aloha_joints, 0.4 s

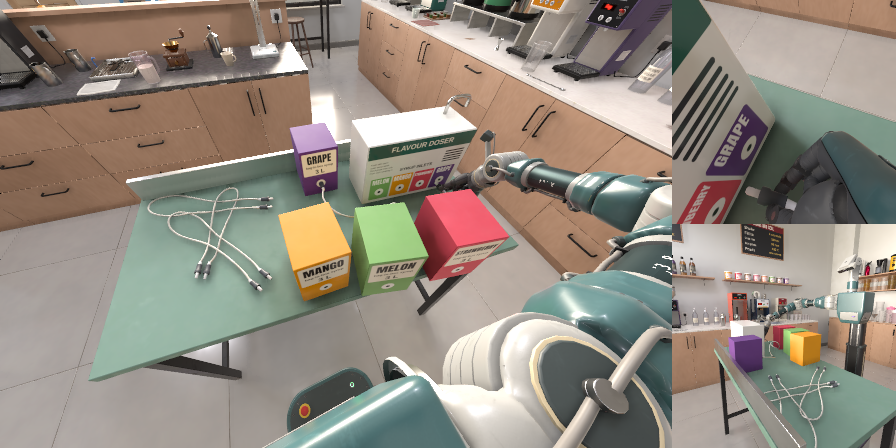R joints 90 88 -116 76 -83 36 -87, 490 -599 70, 55 48 -69, 5 -84 -55, 1, tips 17 36 124, 16 59 126, 7 45 63, -10 43 56, -22 42 51. Torso joints 758. Base. Camera 120 -37 612, 56 -24 -80, -40 -92 0
[1.577, 1.543, -2.029, 1.318, -1.456, 0.630, -1.515, 0.01, 0.017, 0.036, 0.124, 0.016, 0.059, 0.126, 0.007, 0.045, 0.063, -0.010, 0.043, 0.056, -0.022, 0.042, 0.051, 0.758, 0.000, 0.000, 0.000]

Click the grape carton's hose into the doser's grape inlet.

[1.539, 1.547, -2.048, 1.335, -1.720, 0.570, -1.112, 0.00, 0.020, 0.065, 0.110, 0.022, 0.028, 0.111, 0.007, 0.045, 0.063, -0.010, 0.042, 0.056, -0.021, 0.042, 0.051, 0.758, 0.000, 0.000, 0.000]
